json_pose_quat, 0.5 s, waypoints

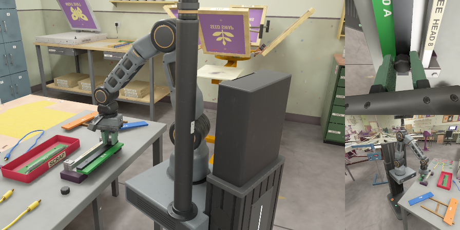R 370 113 70, 0 0 -100, 85 53 0, 26. Base. Camera -509 685 586, 64 -67 -37, -72 -69 1
{"arm": {"position": [0.370, 0.113, 0.070], "rotation": [0.000, 0.487, 0.874, 0.000], "gripper": 0.026}, "base": [0.000, 0.000, 0.000]}

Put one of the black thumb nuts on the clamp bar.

{"arm": {"rotation": [0.000, 0.893, 0.450, -0.001], "gripper": 0.020}, "base": [0.000, 0.000, -0.001]}
